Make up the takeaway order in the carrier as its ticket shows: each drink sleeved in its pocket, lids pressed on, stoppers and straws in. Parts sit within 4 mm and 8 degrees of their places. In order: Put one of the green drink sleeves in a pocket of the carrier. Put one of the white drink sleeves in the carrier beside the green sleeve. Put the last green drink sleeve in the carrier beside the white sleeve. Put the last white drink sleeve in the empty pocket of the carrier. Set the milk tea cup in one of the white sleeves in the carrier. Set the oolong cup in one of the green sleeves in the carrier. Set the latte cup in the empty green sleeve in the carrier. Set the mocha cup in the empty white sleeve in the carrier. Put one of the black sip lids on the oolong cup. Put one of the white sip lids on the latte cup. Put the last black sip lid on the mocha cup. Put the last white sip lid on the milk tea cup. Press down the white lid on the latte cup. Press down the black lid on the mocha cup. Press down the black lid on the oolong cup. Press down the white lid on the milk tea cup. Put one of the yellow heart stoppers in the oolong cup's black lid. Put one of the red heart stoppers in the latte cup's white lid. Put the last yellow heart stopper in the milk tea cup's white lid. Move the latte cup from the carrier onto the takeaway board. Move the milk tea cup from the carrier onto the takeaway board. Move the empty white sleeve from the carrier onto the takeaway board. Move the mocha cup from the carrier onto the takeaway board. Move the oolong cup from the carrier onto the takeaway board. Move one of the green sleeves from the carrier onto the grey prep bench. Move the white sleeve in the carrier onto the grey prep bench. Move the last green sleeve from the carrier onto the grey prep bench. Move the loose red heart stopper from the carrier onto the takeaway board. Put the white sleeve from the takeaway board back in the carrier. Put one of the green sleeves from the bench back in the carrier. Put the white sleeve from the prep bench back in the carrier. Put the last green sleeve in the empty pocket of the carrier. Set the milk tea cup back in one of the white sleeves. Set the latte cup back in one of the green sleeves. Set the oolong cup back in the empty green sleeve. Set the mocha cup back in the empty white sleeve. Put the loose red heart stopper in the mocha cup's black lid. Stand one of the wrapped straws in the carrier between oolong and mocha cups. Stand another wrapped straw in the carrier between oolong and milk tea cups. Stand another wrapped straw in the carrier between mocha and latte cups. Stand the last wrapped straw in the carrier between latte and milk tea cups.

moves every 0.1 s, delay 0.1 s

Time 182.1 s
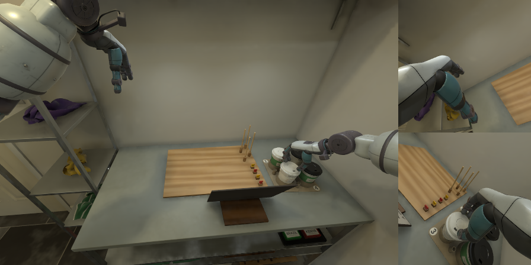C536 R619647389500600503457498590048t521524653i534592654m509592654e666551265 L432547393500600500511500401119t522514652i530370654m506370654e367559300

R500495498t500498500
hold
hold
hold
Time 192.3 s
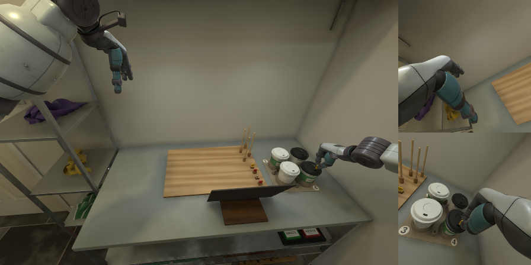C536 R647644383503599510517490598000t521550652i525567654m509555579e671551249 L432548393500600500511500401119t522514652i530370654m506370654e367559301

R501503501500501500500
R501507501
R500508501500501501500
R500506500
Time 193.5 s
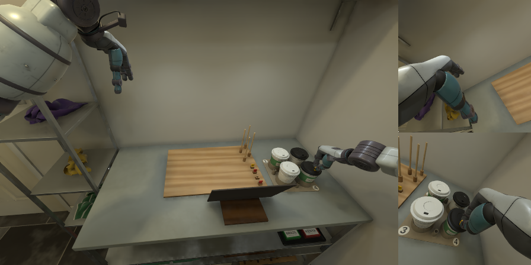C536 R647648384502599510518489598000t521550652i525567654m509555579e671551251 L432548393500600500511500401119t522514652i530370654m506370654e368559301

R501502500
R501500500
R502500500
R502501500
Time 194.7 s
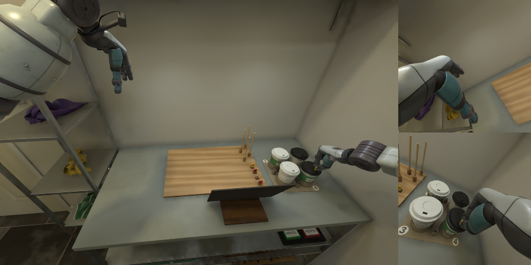C536 R648648384502599510518489598000t521550652i525567654m509555579e671551251 L432548393500600500511500401119t522514652i530370654m506370654e368559301

hold
R501503500
R501500500
R500500500
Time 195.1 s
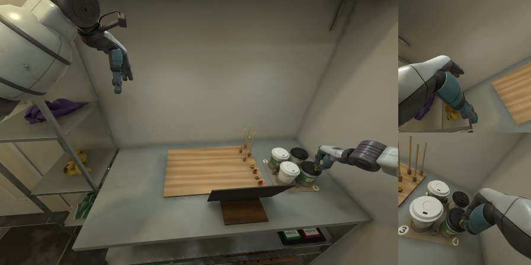C536 R648648384502599510518490598000t521550652i525567654m509555579e671551251 L432548393500600500511500401119t522514652i530370654m506370654e367559301

R499501500
R498501500
R497501500
hold
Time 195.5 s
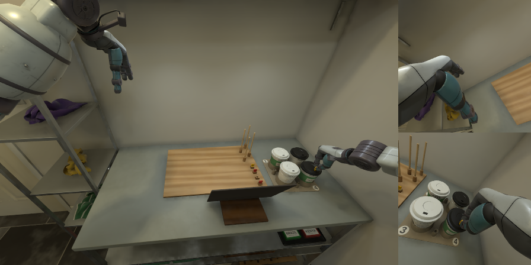C536 R647648384502599510518490598000t521550652i525567654m509555579e671551250 L432548393500600500511500401119t522514652i530370654m506370654e367559301

R499501500
hold
R500502500
R500504500
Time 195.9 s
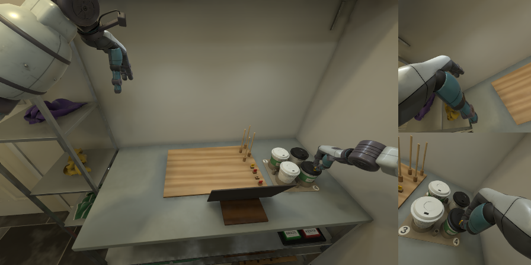C536 R646648383502599510518490598000t521550652i525567654m509555579e671551250 L432548393500600500511500401119t522514652i530370654m506370654e367559301

R500506500
hold
hold
hold
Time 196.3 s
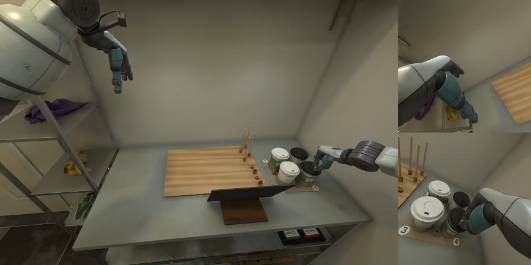C536 R647649384502599510518489598000t521550652i525567654m509555579e671551251 L432548393500600500511500401119t522514652i530370654m506370654e368559301

hold
R500508500
R500509500
hold
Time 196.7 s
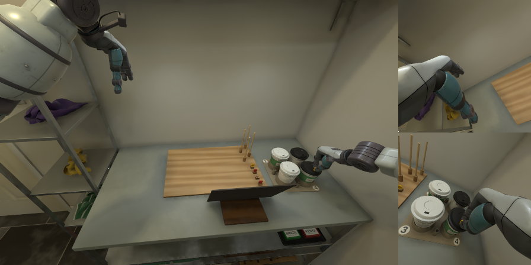C536 R647650384502599510518490598000t521550652i525567654m509555579e671551251 L432548393500600500511500401119t522514652i530370654m506370654e367559301

R501506500
hold
hold
Rt509531486i506470485
hold
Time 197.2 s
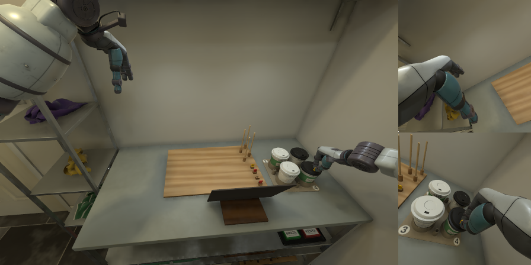C536 R647650384502599510518489598000t522550652i525567654m509555579e671552251 L432548393500600500511500401119t522514652i530370654m506370654e367559301

R501508500
R501511500
R501513500
R501513501
Rt504530486i506469484
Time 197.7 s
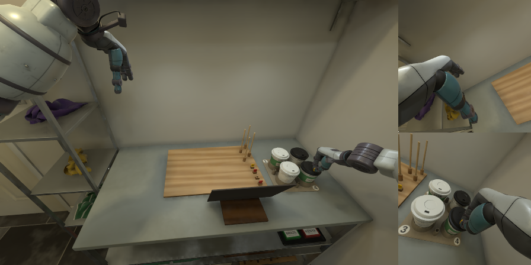C536 R647651384502599511518489598000t522550652i525567654m509555579e671552252 L432548394500600500511500401119t522514652i530370654m506370654e368559302

hold
R501508500
R501505500
R501503501
R501501501
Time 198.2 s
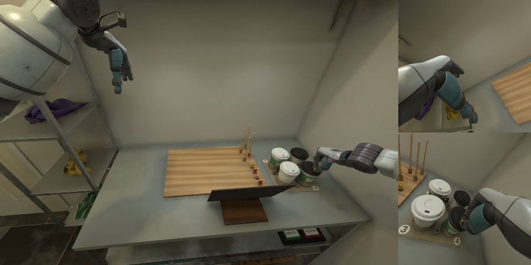C536 R647651384502599510518489598000t521551652i525567654m509555579e671552252 L432548393500600500511500401119t522514652i530370654m506370654e368559301

hold
R501501500
hold
R500501500
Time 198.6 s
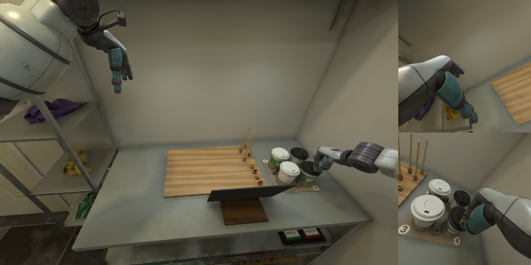C536 R647650383502599510518490598000t521550652i525567654m509555579e671552251 L432547393500600500511500401119t522514652i530370654m506370654e367559301

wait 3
R500502500
hold
hold
R500501501t502516494i502484493
R500500501t500499500i500499500
Ri501500500
R500498500i500501500
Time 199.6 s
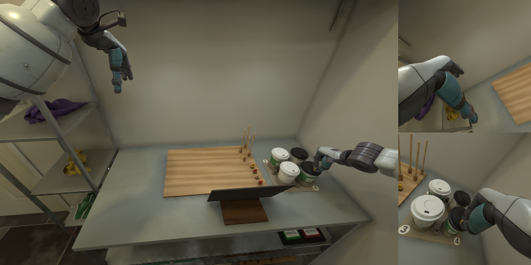C536 R647650384502599510518490598000t521549652i525568654m509555579e671552251 L432548393500600500511500401119t522514652i530370654m506370654e367559301

R500490500t501500500
R499482500i500501500
R490481500499500500500t501495500i500504500m500500501
R478486500498499500500t500491500i499509500m500499506
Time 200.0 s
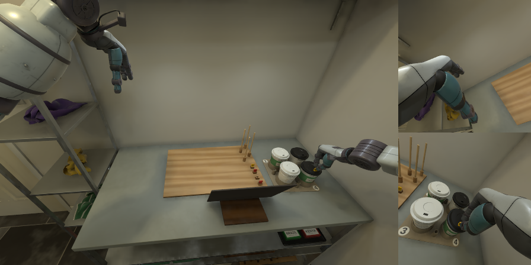C536 R646646383502599510518490598000t521548652i525569655m509555579e671551249 L432547393500600500511500401119t522514652i530370654m506370654e367559301

R464494501496499499500t500491500m500499505
R453502501495499499500t500494501m500499509
R447506502495499500500i499502500
R446507501495498500500m500500506
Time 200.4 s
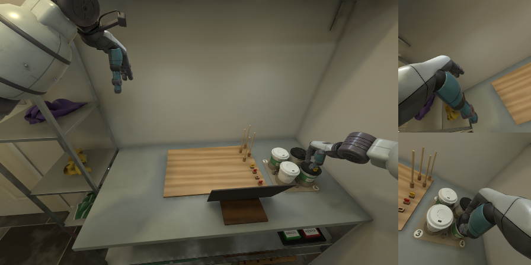C536 R632643384503600506517494598007t521539653i524578655m509554585e670551254 L432548393500600500511500401119t522514652i530370654m506370654e367559301

R445507501495498500500t500499500e490503532
R445508501495498500500m500500503e488502535
R447511502495499500500e486504537
R449518501495499500500e484508537
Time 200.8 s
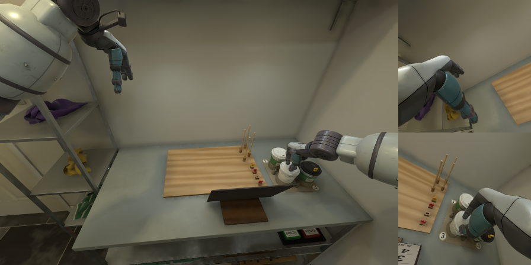C536 R608646384503600499515501599008t521537653i523579655m509554591e666553268 L432547393500600500511500401119t522514652i530370654m506370654e367559301

R453525501496498500500m500501501e483510536
R459531501497498500500
R472537500497499500500
R485536500
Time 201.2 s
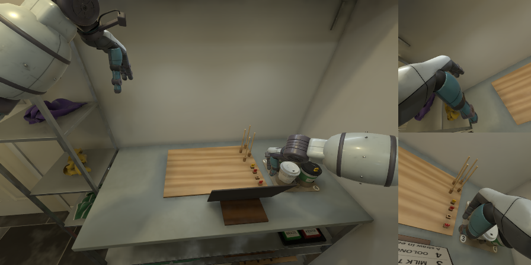C536 R588656383503600492512507599009t521537653i523579655m509554593e658557284 L432548393500600500511500401119t522514652i530370654m506370654e367559301

R494529499
R499521499
R500509500
R500503500
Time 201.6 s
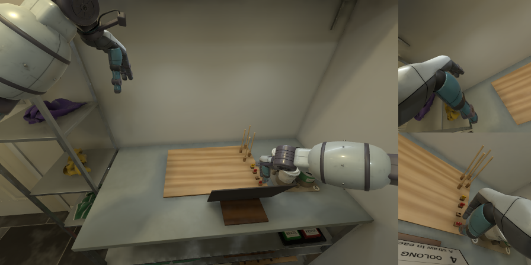C536 R583669383503600491512509599009t521537653i523579655m509555593e654562289 L432547393500600500511500401119t522514652i530370654m506370654e367559301

hold
hold
hold
hold
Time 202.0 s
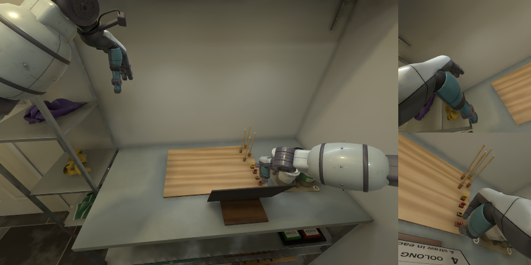C536 R583670384503600491512508599009t521537653i523579655m509555593e654563289 L432547393500600500511500401119t522514652i530370654m506370654e367559301

hold
hold
R500499500
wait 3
R500508500t500503500i500498500
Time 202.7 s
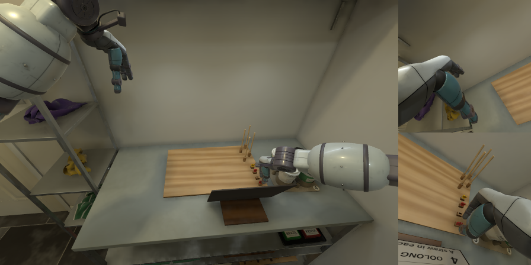C536 R583669384503600491512508599009t521537653i523579655m509555593e654563289 L432547393500600500511500401119t522514652i530370654m506370654e367559301

R499515500t500505500i500496500
R499515500e495503506
R500508501t500505500i500496500
R500503501t500504500i500496500
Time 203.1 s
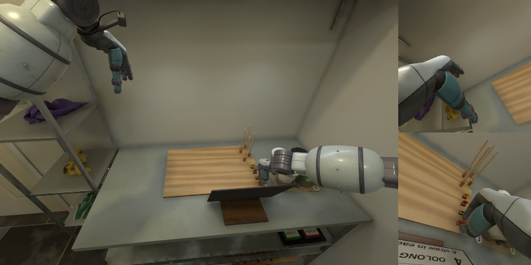C536 R583674383503600491512509599005t521540653i524576655m509555593e653564291 L432548393500600500511500401119t522514652i530370654m506370654e367559301

Rt500504500i500496500
Rt500504500i500496500
Rt500504500i500496500
Rt500504500i501495500
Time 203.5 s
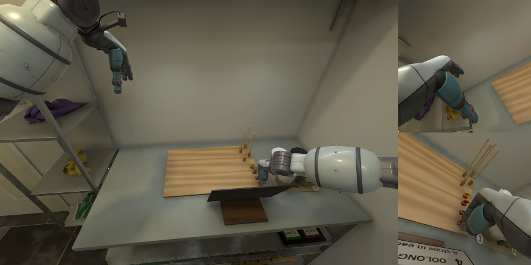C536 R583675384503600491512508599000t521546653i524571655m509555593e653565291 L432548393500600500511500401119t522514652i530370654m506370654e367559301

Ri500498500
Rt501512496i502489496m500500498
R500500500t503524490i504477489m500499496
R500496500t505533484i507467483
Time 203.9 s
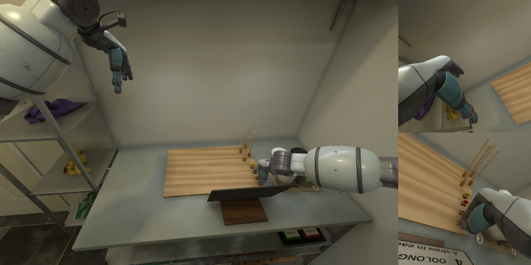C536 R583675384503600491512508599000t521548653i524569655m509555593e653565291 L432548393500600500511500401119t522514652i530370654m506370654e367559301

R500490500m500500496
R500486500m500500496
R501482501m500500496
R506472505t505530486m500500496
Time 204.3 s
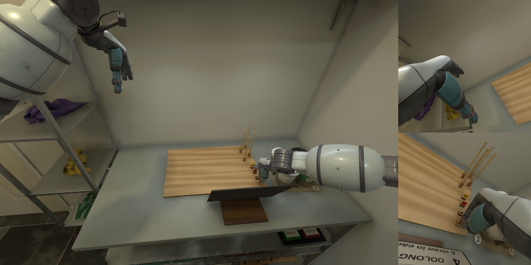C536 R583672384503600491512508599000t521551652i525568654m509554588e654563290 L432548393500600500511500401119t522514652i530370654m506370654e367559301

R512463510501501499500
R521462517502501500500m500500496
R530466523503501500500e508485489
R538472527503502500500m500500496
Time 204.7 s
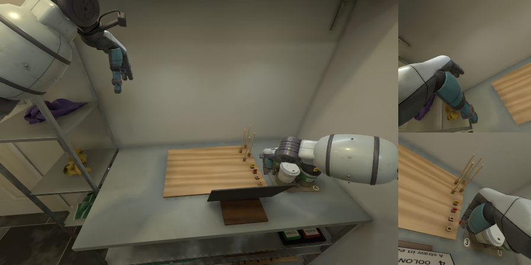C536 R588658388503600493513507599000t521551652i525568654m509554583e657559286 L432548393500600500511500401119t522514652i530370654m506370654e367559301

R542478528503502500500
R545484526504502500500m500501498
R547487524505502500500
R550489521505502500500e506495489
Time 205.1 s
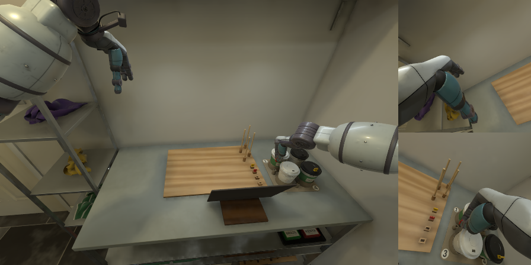C536 R606647400503600498516502599000t521551652i525568654m509555579e659555282 L432548393500600500511500401119t522514652i530370654m506370654e367559301

R551490517505501500500e506494489
R552490514505501500500
R552492510505502500500
R547496508504502500500
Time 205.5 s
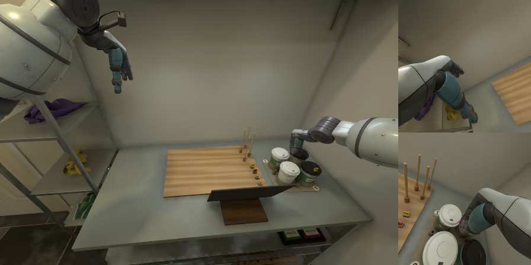C536 R629642408503600504518495598000t521551652i525568654m509555579e662553277 L432548393500600500511500401119t522514652i530370654m506370654e367559301

R539501506503502500500
R525506503
R512510501502500499500
R504507501
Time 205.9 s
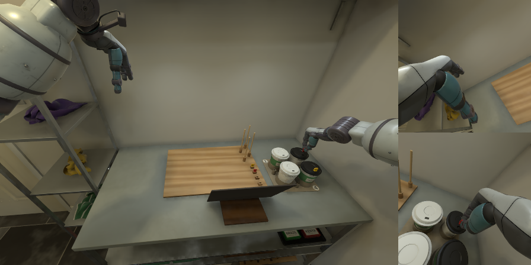C536 R645643411502600508520491598000t521551652i525568654m509555579e663554274 L432548393500600500511500401119t522514652i530370654m506370654e367559301

hold
hold
hold
hold
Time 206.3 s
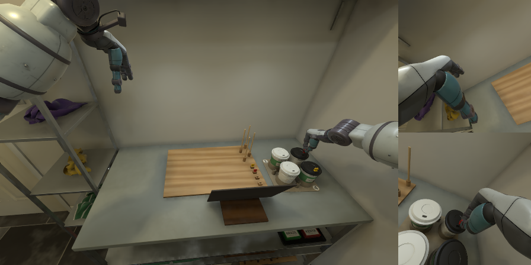C536 R646644411503599510520490597000t521551652i525568654m509555579e663554274 L432548393500600500511500401119t522514652i530370654m506370654e367559301

hold
R499504499500499500500
R498508498500498500500
R499508498
R499506500500499500500
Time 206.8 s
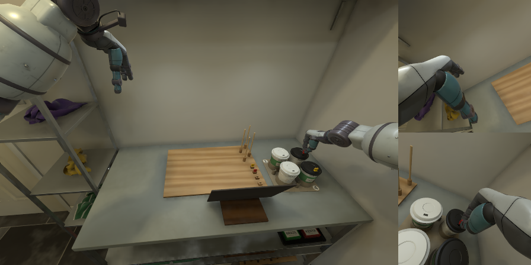C536 R646646411503599510518490598000t521551652i525568654m509555579e663555274 L432548393500600500511500401119t522514652i530370654m506370654e367559301

R500505501
R500505500
R500504500
R500505499
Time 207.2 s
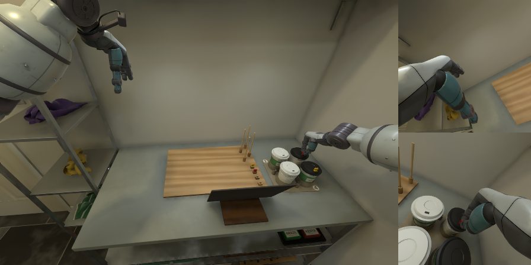C536 R646648411503599510518490598000t521551652i525568654m509555579e663555275 L432548393500600500511500401119t522514652i530370654m506370654e367559301

hold
R500505500
R500505500
hold
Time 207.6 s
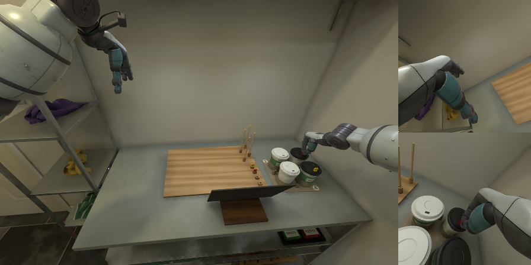C536 R646648411503599510518490598000t521551652i525568654m509555579e663556275 L432548393500600500511500401119t522514652i530370654m506370654e367559301

hold
R500508500t507530486m500501500
R500511500
R500513499e498500504
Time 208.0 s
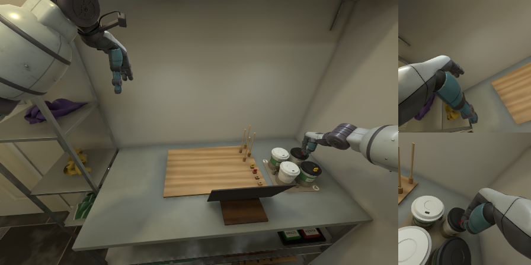C536 R646649411503599510518489598000t521551652i525568654m509555579e663556275 L432548393500600500511500401119t522514652i530370654m506370654e367559301

R500516499t505530486
R500518500
R501519500
R501519500
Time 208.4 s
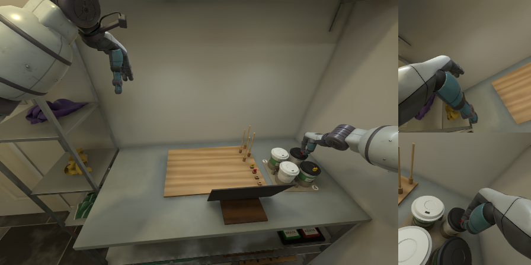C536 R646649413503599511518489598000t520552652i525568655m509556579e663556277 L432548394500600500511500401119t522514652i530370654m506370654e368560302

hold
R500516500
R500513500
R501510500
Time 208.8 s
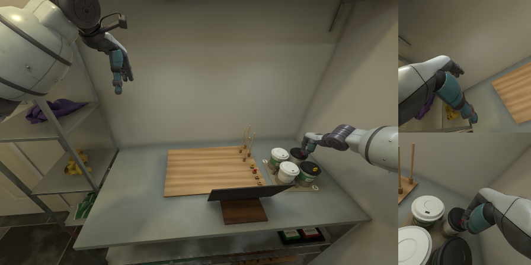C536 R646649412503599511518489598000t519552652i525568655m509556579e663556277 L432548394500600500511500401119t522514652i530370654m506370654e368560302

R501508500
hold
hold
hold
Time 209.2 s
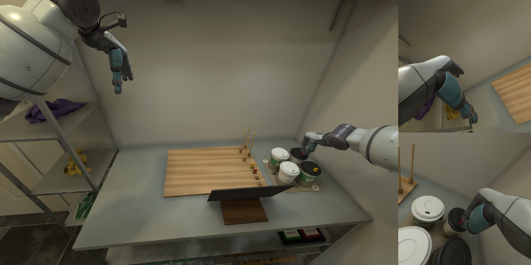C536 R646649412503599510518489598000t520552652i525568655m509556579e663555276 L432548394500600500511500401119t522514652i530370654m506370654e368559301

hold
R501507499t504523491i505475489
R501506499t501508497i501491497
Rt500499500i500501500
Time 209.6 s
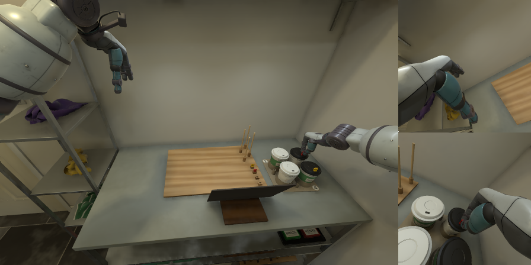C536 R646649412503599510518489598000t520552652i525568655m509556579e663555276 L432548394500600500511500401119t522514652i530370654m506370654e368559301

R500504500
R500495500
R499483499t501500500i500500499
R491482495t501498500i500502500
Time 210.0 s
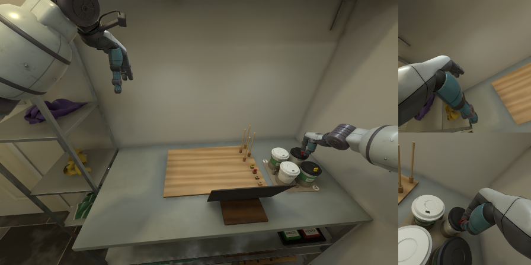C536 R646649411503599510517490598000t519550652i524571655m509556579e663555275 L432548393500600500511500401119t522514652i530370654m506370654e367559301

R480489491t501491500i499507499m500499503
R467498487499499500500t502487501i499510500m500499504
R458507484t501490501i499506500m500499509
R452512484500499500500t501495501m500500505e499501503
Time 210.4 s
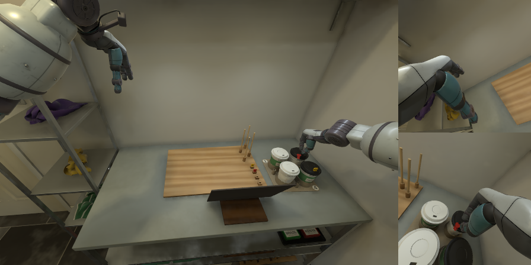C536 R637643408503599510517490598003t520542652i524577654m509555581e664554272 L432547394500600500511500401119t522514652i530370654m506370654e367559301

R449512486500498501500m500500503e497501507
R448512489m500500503e494504513
R448514493499499500500
R448517497500498500500
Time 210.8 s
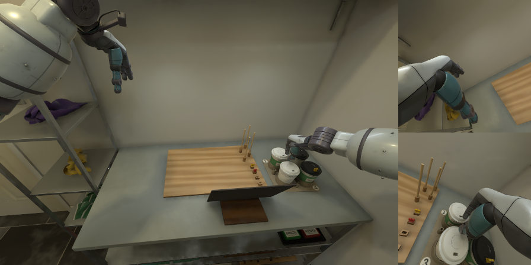C536 R616647402502599510515489598010t521537653i523579655m509555587e663555275 L432547393500600500511500401119t522514652i530370654m506370654e367559301

R448518502m500500503
R450522505e482511531
R454526506499499500500m500500503
R465530505
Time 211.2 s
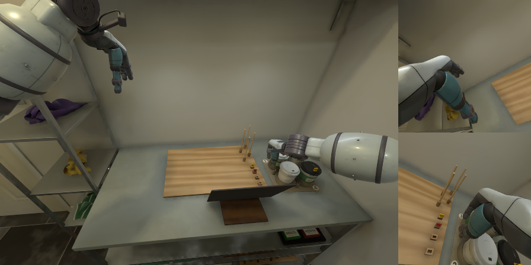C536 R593655402502599510514489598009t521537653i523579655m509554591e656560286 L432548393500600500511500401119t522514652i530370654m506370654e367559301

R477533503500499500500
R488527502
R497518501
R500509500
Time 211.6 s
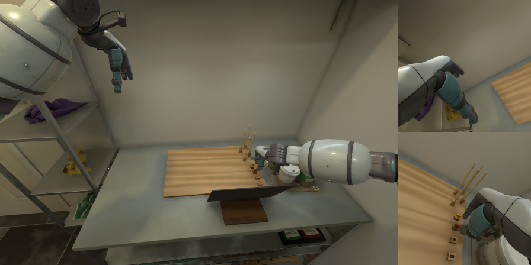C536 R582668403502599510512490599009t521537653i523579655m509554593e650567295 L432548393500600500511500401119t522514652i530370654m506370654e367559301

R501504499
hold
hold
hold
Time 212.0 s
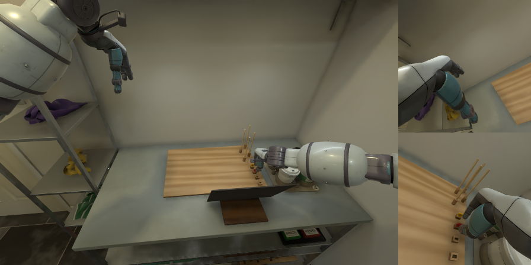C536 R582670404502599510512490599009t521537653i523579655m509554593e649568296 L432548393500600500511500401119t522514652i530370654m506370654e367559301

hold
R499507499t500504500i500498500
R499513499500500501500t500505500i500496500e497502504
R499513499t500505500e497502504
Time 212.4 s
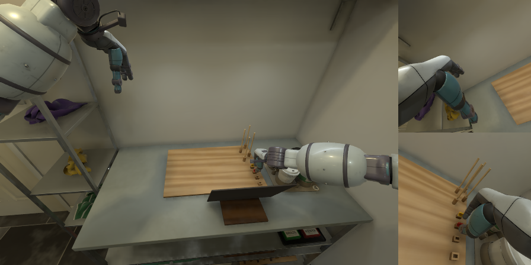C536 R581672403502599510512490599007t521539653i523578655m509554593e649568296 L432548393500600500511500401119t522514652i530370654m506370654e367559301

R499508500t500505500i500496500e498503502
Rt500504500i500496500
Rt500504500i500496500
Rt500505500i501495500
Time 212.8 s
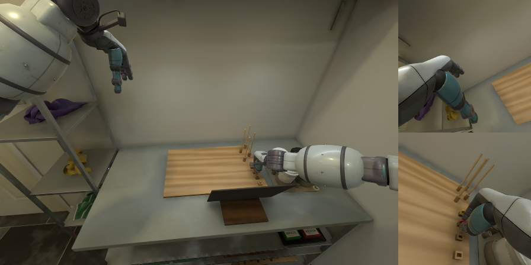C536 R581675403501599510512490599000t521545653i524573655m509554593e648569296 L432548393500600500511500401119t522514652i530370654m506370654e367559301

Ri501495500
R500501500t500505500i501495500
Rt500505498i500495498
Rt502518493i503483493m500500497
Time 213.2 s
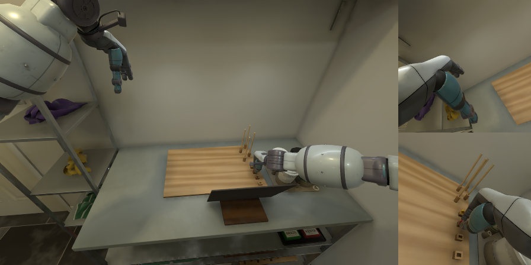C536 R581675403501599510512490599000t521548654i525569655m509555593e648569296 L432548393500600500511500401119t522514652i530370654m506370654e367559301

R500500500t504529486i506472486m500499496
R500496500t504532485i506468484
R500491500m500500496
R500488500m500500496
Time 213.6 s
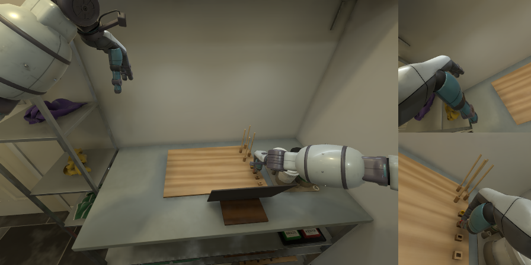C536 R581674403501599510512490599000t521551652i525568654m509554589e648569296 L432548393500600500511500401119t522514652i530370654m506370654e367559301

R502486500m500500496
R509479501m500500496
R516471503499500500500
R526467506t505531485m500500496
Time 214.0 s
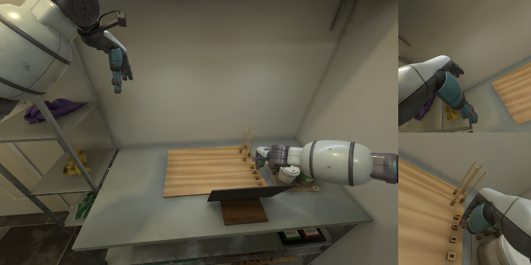C536 R584666403501599510512490599000t521551652i525568654m509554584e650566294 L432548393500600500511500401119t522514652i530370654m506370654e367559301

R534468507e513481484
R539469508t505531486m500501497e513482483
R541471509e512485482
R542475508500500499500e511488483
